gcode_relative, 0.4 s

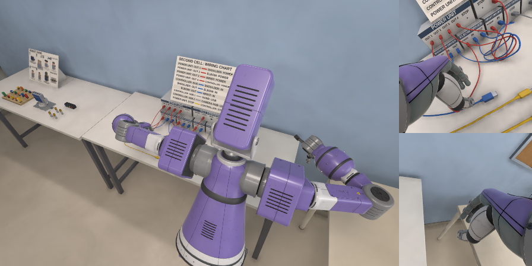R 467 -307 192, 7 6 -100, 78 -62 2, 25, tips 15 27 124, 24 67 125, 7 66 125, -10 41 66. L 347 650 75, 1 -11 -99, -100 7 -1, 27, tips 15 -26 124, 23 -67 126, 6 -68 126, -10 -41 66. Base. Camera -442 -145 1113, 64 34 -69, 44 -90 -3

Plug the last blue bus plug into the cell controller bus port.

T1 G91 G1 X0.0 Y0.0 Z0.0 A0.0 B0.0 C0.0 S25.7
T2 G91 G1 X-3.7 Y-11.5 Z-14.2 A0.0 B0.6 C-0.7 S27.5
